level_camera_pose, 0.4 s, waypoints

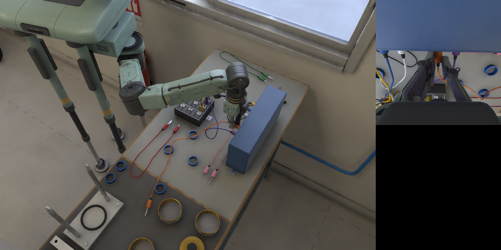R 147 964 680, 4 100 -3, -53 0 -85, 12. Base. Camera 1963, -2 82 57, 100 3 0
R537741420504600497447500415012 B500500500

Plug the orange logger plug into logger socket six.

R541741418506600496447500415000
